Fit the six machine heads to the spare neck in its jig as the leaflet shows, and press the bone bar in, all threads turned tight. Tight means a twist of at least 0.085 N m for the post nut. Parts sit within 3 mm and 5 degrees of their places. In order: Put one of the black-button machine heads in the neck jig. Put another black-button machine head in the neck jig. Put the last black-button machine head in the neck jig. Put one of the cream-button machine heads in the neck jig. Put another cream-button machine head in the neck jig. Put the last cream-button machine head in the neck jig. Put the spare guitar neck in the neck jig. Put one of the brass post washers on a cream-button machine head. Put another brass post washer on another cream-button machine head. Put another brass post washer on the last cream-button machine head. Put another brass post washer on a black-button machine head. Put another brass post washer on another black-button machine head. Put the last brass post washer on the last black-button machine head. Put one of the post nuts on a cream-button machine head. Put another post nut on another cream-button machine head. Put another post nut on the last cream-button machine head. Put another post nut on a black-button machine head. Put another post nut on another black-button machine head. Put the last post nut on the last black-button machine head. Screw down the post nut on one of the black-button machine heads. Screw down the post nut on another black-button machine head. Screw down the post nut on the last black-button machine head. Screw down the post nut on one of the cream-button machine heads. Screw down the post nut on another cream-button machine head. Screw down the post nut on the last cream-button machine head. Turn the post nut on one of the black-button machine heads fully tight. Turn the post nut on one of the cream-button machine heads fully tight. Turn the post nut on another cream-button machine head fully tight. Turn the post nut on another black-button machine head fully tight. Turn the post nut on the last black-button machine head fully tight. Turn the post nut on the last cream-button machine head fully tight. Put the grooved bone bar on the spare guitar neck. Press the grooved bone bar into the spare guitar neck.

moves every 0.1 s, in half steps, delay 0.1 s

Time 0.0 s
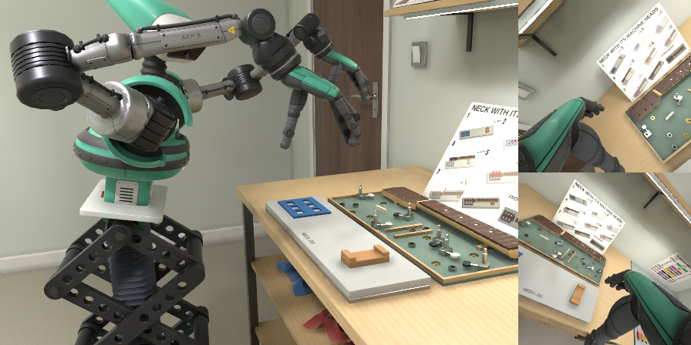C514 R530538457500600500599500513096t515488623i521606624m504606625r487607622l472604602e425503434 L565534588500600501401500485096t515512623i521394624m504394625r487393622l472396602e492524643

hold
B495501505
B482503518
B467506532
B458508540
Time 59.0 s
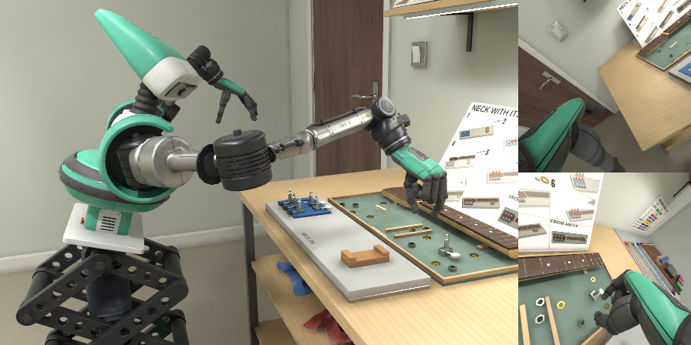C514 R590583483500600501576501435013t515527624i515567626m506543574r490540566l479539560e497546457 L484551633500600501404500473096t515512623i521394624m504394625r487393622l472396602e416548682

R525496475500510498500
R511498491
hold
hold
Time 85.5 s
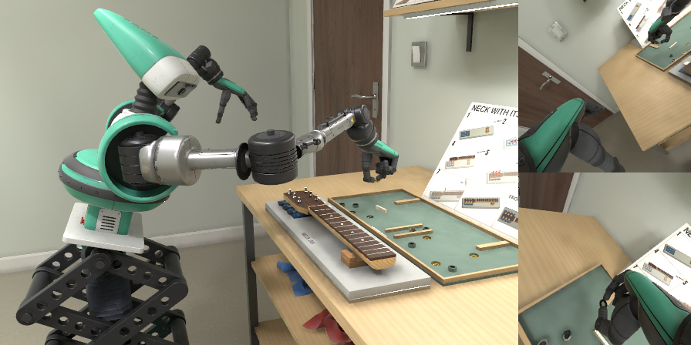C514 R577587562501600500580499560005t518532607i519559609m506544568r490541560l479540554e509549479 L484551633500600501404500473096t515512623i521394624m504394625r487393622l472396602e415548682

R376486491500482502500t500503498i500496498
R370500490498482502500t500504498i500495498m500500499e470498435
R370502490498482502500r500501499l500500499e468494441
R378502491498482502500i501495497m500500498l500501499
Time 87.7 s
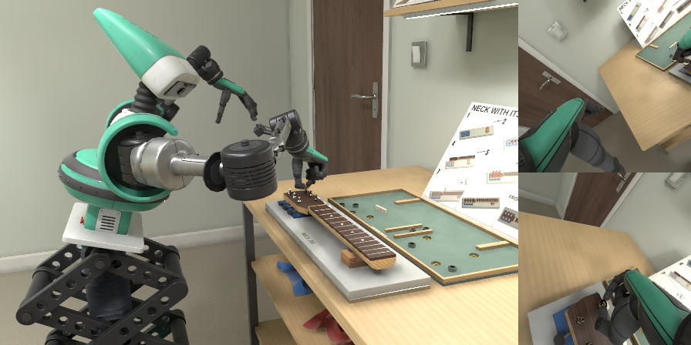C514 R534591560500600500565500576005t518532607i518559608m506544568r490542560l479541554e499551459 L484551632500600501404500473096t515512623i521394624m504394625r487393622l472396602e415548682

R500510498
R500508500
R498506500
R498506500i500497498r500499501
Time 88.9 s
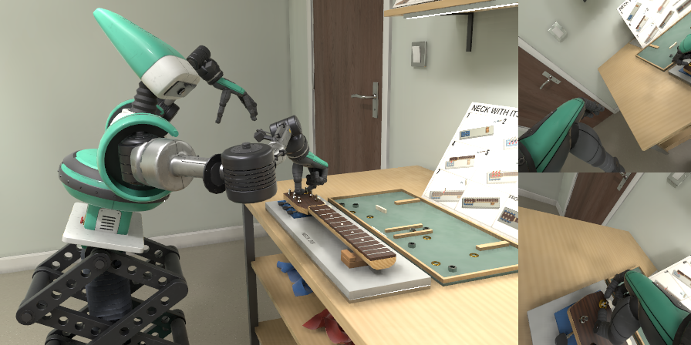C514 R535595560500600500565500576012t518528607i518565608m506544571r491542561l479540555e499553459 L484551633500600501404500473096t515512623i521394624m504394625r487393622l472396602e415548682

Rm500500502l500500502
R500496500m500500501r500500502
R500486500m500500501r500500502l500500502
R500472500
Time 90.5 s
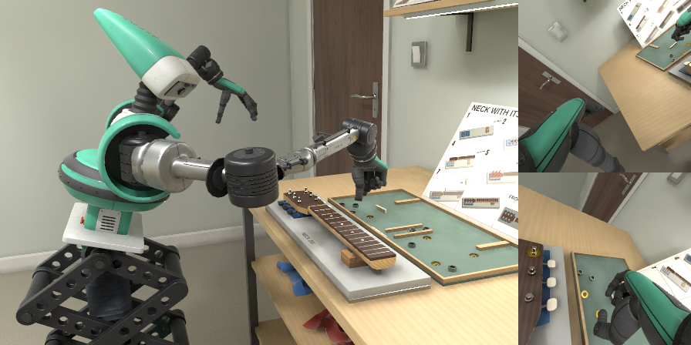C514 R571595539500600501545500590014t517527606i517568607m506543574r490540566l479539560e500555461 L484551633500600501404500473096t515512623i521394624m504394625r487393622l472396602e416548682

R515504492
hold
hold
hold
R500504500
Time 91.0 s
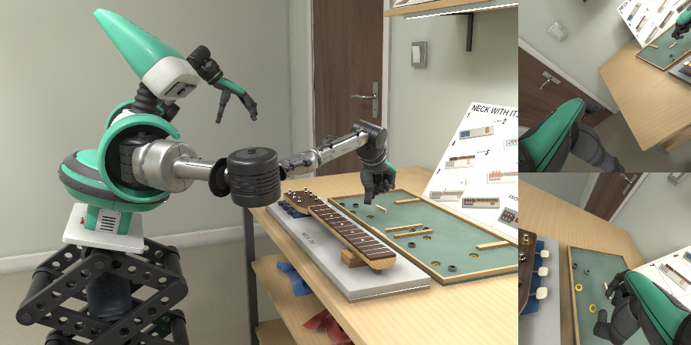C514 R573596538500600500543500590014t517527606i517568607m506543574r490540566l479539560e501556462 L484551632500600501404500473096t515512623i521394624m504394625r487393622l472396602e416548682

R500510500
R498524498
R498534498
R500542498
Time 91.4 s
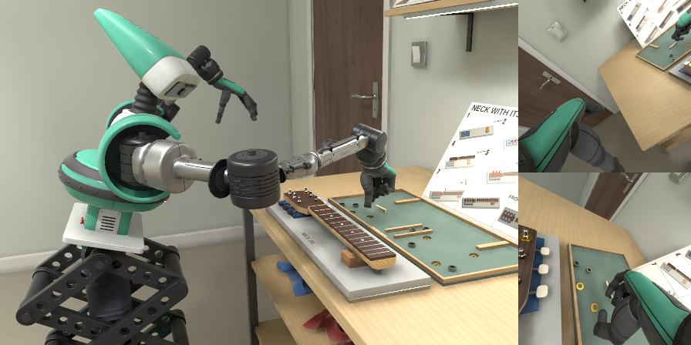C514 R573599537500600500543500590014t517527606i517568607m506543574r490540566l479539560e501556462 L484551633500600501404500473096t515512623i521394624m504394625r487393622l472396602e416548682

R500538502t500502500i500498500
R500530502t501505500i501495500
R500518500
Ri500495500
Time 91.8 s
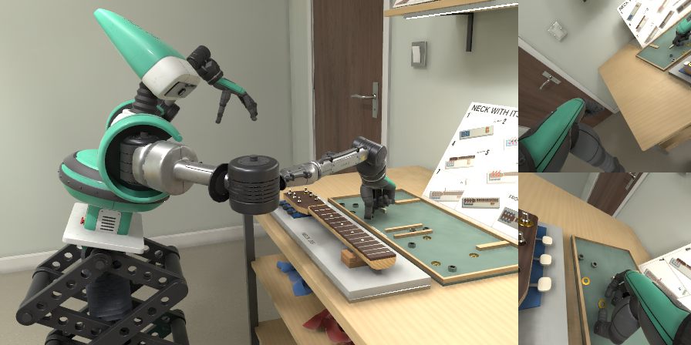C514 R573606538500600500543500590009t517530606i518565608m506543574r490540566l479539560e501559462 L484551633500600501404500473096t515512623i521394624m504394625r487393622l472396602e416548682

Ri500495500
Rt500501500
Rt500502500i501495500
Rt500503500i501495500
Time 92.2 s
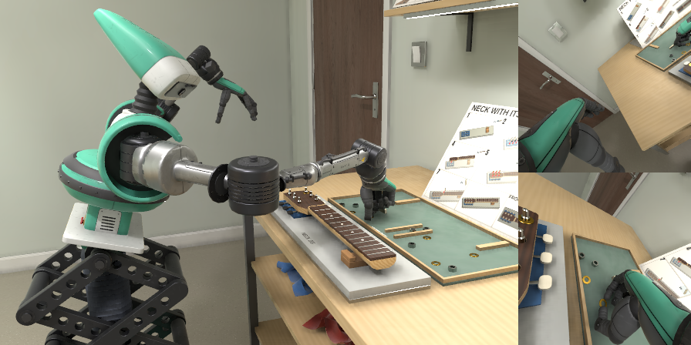C514 R573606537500600500543500590005t518532606i518560608m506543574r490540566l479539560e501559462 L484551633500600501404500473096t515512623i521394624m504394625r487393622l472396602e416548682

Rt500500499i500499499
Rt500503498i500497498m500500498r500500497l500501498
Rm500500497l501500497
R500496500t501505498i501496498m500500497r500500497l501500497
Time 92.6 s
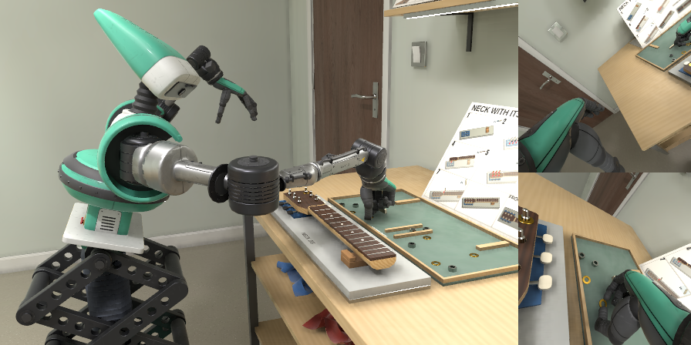C514 R573606537500600500543500590004t518532606i518559608m506543573r490540565l479539559e501559461 L484551632500600501404500473096t515512623i521394624m504394625r487393622l472396602e416548682

R500492500t500504498m500500497r500500497l501500497
R500486502m500500497r500500497
R498478500m500500497r500500497l500500498
R498472500m500500497r500500497l500501498
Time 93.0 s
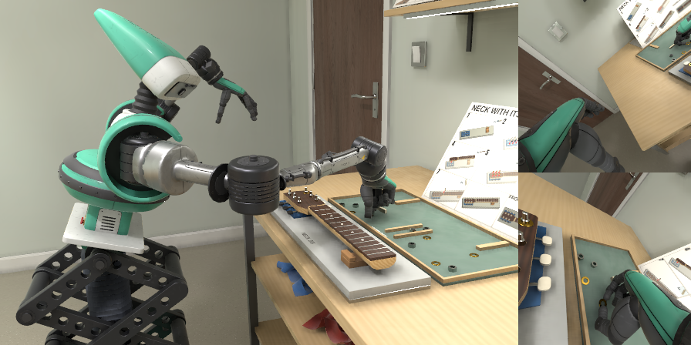C514 R573605537500600500543500590004t518532607i518559608m507543569r490540561l479539555e501559462 L484551633500600501404500473096t515512623i521394624m504394625r487393622l472396602e416548682

R494456501
R485434506500502500500m500500497r500501498e498472496
R465420512500508500500m500501498l500501499
R440426522500512500500
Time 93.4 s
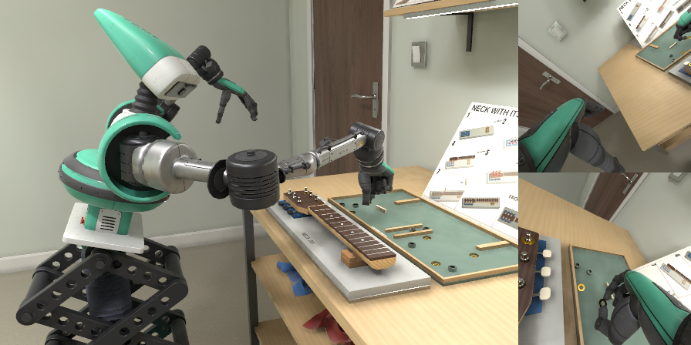C514 R570592539500600501545499589004t518533607i518559608m507544565r490541558l479540553e500554460 L484551633500600501404500473096t515512623i521394624m504394625r487393622l472396602e415547682

R413450529500518500500
R396474535500522500500r500501499
R390490538500522502500
R394498537500520502500
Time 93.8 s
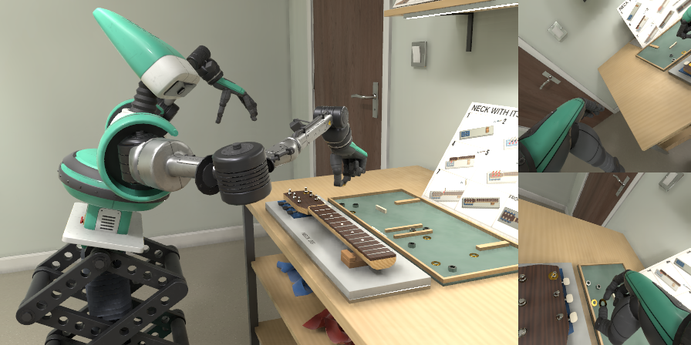C514 R551586545501600500557499582004t518533607i518559608m507544565r490542558l478541552e495552454 L484551632500600501404500473096t515512623i521394624m504394625r487393622l472396602e415547682

R413502531500518502500e491490489
R438508522500514502500
R465514512
R484518504
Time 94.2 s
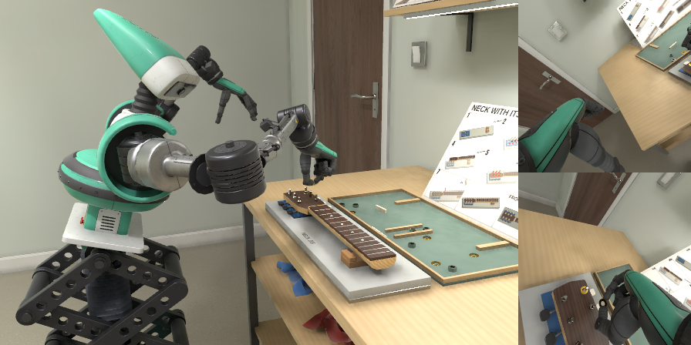C514 R538587550501600500565499576004t518533607i518559608m507544565r490542558l478541552e494550453 L484551633500600501404500473096t515512623i521394624m504394625r487393622l472396602e415548682

R494518501
hold
hold
hold
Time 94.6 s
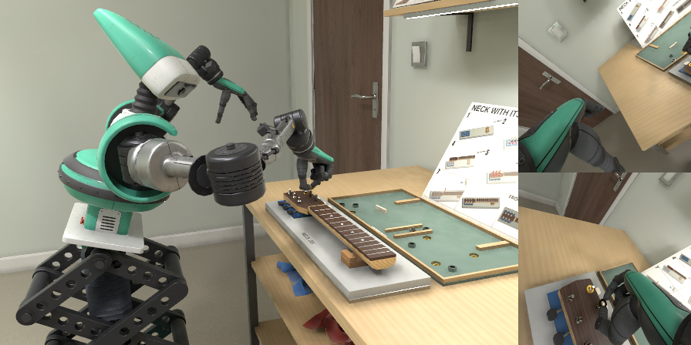C514 R537589551500600500565500576004t518533607i518559608m507544565r490542558l478541552e493551452 L484551633500600501404500473096t515512623i521394624m504394625r487393622l472396602e415548682

R502500500
R502504500
R500506500500502500500
R498508500
R498508500
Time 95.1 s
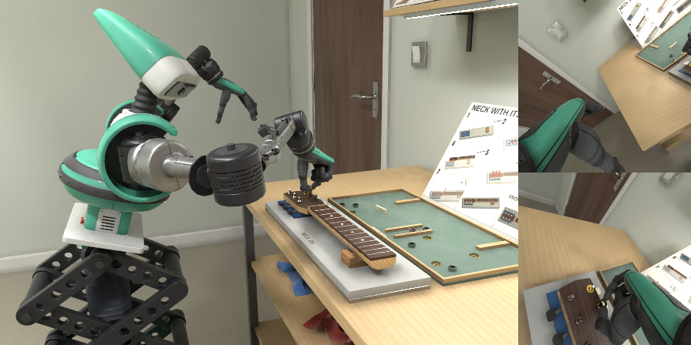C514 R537590551500600500565500576004t518533607i518559608m507544565r490542558l478541552e493552452 L484551632500600501404500473096t515512623i521394624m504394625r487393622l472396602e415548682

R500510498
R500510498
R500508500
R500508500
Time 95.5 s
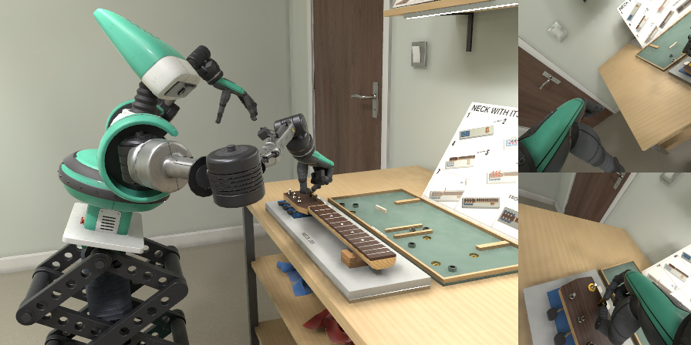C514 R537592550500600500565500576004t518533607i518559608m507544565r490542558l478541552e493552452 L484551632500600501404500473096t515512623i521394624m504394625r487393622l472396602e415548682

R500508500
R500508500
R500506500t500503499i500496499
R500504500t500501500i500499500
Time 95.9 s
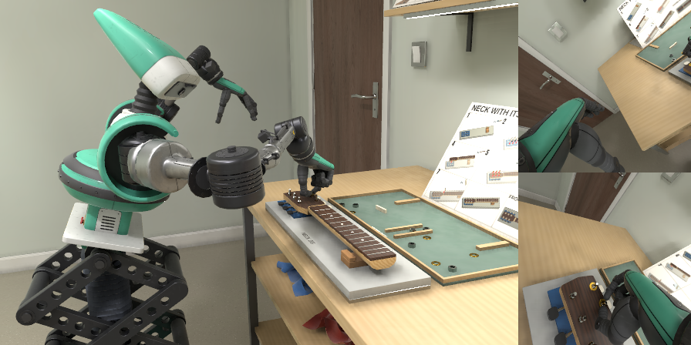C514 R537594550500600500565500576004t518532607i518559608m507544565r490542558l478541552e493553452 L484551633500600501404500473096t515512623i521394624m504394625r487393622l472396602e415548682

R498504500t500499500i500501500
Rt500498500i500502500
Rt500497500i500503500
Rt500496500i500505500m500499504r500500502l500499502
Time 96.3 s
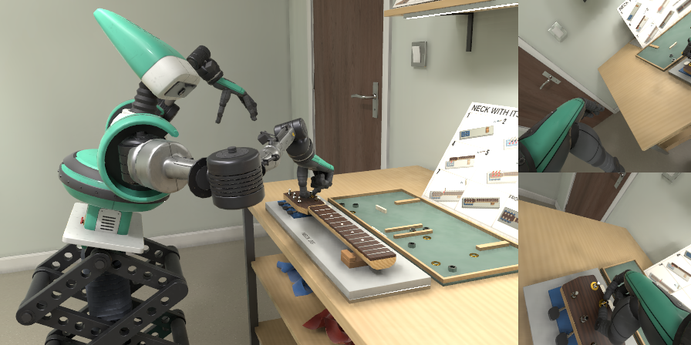C514 R537595551500600500565500576006t518531607i518561608m507544565r490542558l478541552e493553452 L484551633500600501404500473096t515512623i521394624m504394625r487393622l472396602e415548682

Rt500498500m500500506r500500504l501498503
Rm500500506r500499503l501497503
Ri499501500m500500505l501498503
Rr500500502l500500502
